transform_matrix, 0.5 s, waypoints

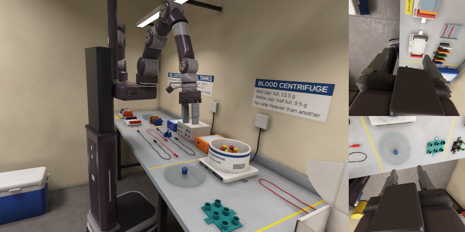R 15 -584 268, -4 -18 -98, -16 -97 18, 55. L 194 436 294, -1 -1 -100, 94 -34 0, 94. Base. Camera -544 -1108 464, 65 73 -23, 75 -66 5
right matrix: 0.986 -0.165 -0.036 0.015 -0.169 -0.969 -0.181 -0.584 -0.005 0.184 -0.983 0.268; gripper: 0.055
left matrix: 0.338 0.941 -0.005 0.194 0.941 -0.338 -0.008 0.436 -0.009 -0.002 -1.000 0.294; gripper: 0.094
base: 0.000 0.000 0.000

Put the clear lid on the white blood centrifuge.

right matrix: 0.986 -0.165 -0.033 0.012 -0.168 -0.970 -0.177 -0.588 -0.002 0.180 -0.984 0.265
left matrix: 0.338 0.941 -0.002 0.191 0.941 -0.338 -0.005 0.432 -0.005 -0.001 -1.000 0.296
base: 0.013 0.019 0.000
